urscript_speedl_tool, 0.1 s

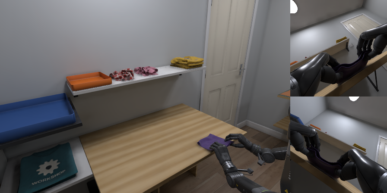R 511 676 895, -76 37 53, -30 -93 21, 2, tips 17 38 124, 21 55 126, 4 55 125, -13 49 122, -28 51 109. L 416 677 837, -11 37 92, 5 93 -36, 2, tips 16 -38 124, 20 -56 126, 4 -55 125, -13 -50 122, -27 -51 109. Base. Camera 1493, -2 35 94, 100 5 0

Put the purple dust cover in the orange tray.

speedl(in_tool([-0.018, 0.132, -0.016, 0.17, -0.03, -0.06]), a=5) # right
rq_move(255) # right
set_thumb([0.000, 0.000, 0.000]) # right
set_index([0.000, 0.000, 0.000]) # right
set_middle([0.000, 0.000, 0.000]) # right
set_ring([0.000, 0.000, 0.000]) # right
set_little([0.000, 0.000, 0.000]) # right
speedl(in_tool([-0.019, -0.132, -0.010, -0.23, -0.02, 0.04]), a=5) # left
rq_move(255) # left
set_thumb([0.000, 0.000, 0.000]) # left
set_index([0.000, 0.000, 0.000]) # left
set_middle([0.000, 0.000, 0.000]) # left
set_ring([0.000, 0.000, 0.000]) # left
set_little([0.000, 0.000, 0.000]) # left
set_base([0.000, 0.000, 0.00])
